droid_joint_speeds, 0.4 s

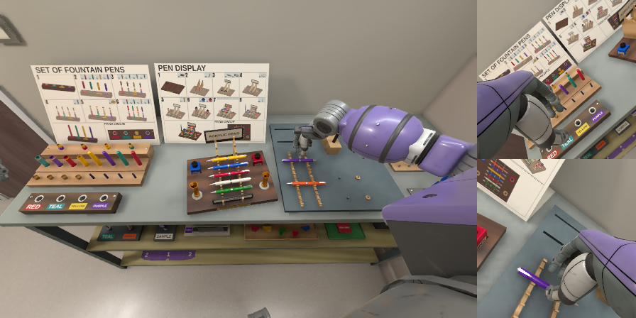R joints 39 64 -42 93 46 -59 47, 455 -403 71, -16 6 -99, 92 -34 -17, 20, tips 15 29 125, 24 65 126, 6 64 125, -10 40 66. L joints 96 80 -84 98 98 -53 -15, 472 366 267, 0 0 -100, -86 50 0, 28, tips 15 -25 124, 24 -68 125, 6 -68 125, -10 -40 66. Torso joints 519. Base. Head -21 50. Camera 99 -28 590, 60 -23 -77, -36 -93 0

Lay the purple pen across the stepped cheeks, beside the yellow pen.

[-0.03, 0.02, 0.00, -0.05, 0.02, 0.07, -0.04, 0.78, 0.000, 0.000, 0.000, 0.000, 0.000, 0.000, 0.000, 0.000, 0.000, 0.000, 0.000, 0.000, 0.00, 0.00, 0.00, 0.00, 0.00, 0.00, 0.00, 0.71, 0.000, 0.000, 0.000, 0.000, 0.000, 0.000, 0.000, 0.000, 0.000, 0.000, 0.000, 0.000, 0.000, 0.000, 0.000, 0.000, 0.00, 0.00]
